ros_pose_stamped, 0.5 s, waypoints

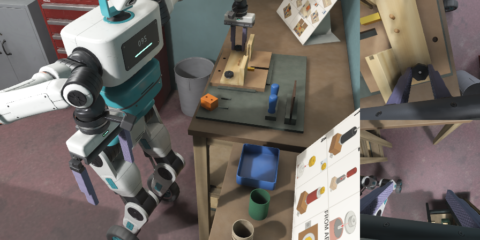R 346 -448 1101, 0 0 -100, 0 -100 0, 128. L 273 557 912, 0 0 -100, -100 -8 0, 37. Base. Camera 775 -795 1707, -41 64 -65, 87 48 -7
right_pose: {position: {x: 0.3462, y: -0.4481, z: 1.1011}, orientation: {x: -1.000, y: 0.000, z: 0.000, w: 0.000}}
right_gripper: {position: 0.1280}
left_pose: {position: {x: 0.2734, y: 0.5573, z: 0.9122}, orientation: {x: -0.736, y: 0.677, z: -0.001, w: 0.002}}
left_gripper: {position: 0.0375}
base: {forward: 0.0000, left: 0.0000, turn_left: 0.000}

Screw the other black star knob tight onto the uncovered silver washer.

right_pose: {position: {x: 0.3462, y: -0.4482, z: 1.1008}, orientation: {x: -1.000, y: 0.000, z: 0.000, w: 0.000}}
left_pose: {position: {x: 0.2742, y: 0.5575, z: 0.9121}, orientation: {x: -0.261, y: 0.965, z: 0.003, w: 0.002}}
left_gripper: {position: 0.0275}
base: {forward: -0.0001, left: 0.0000, turn_left: 0.000}
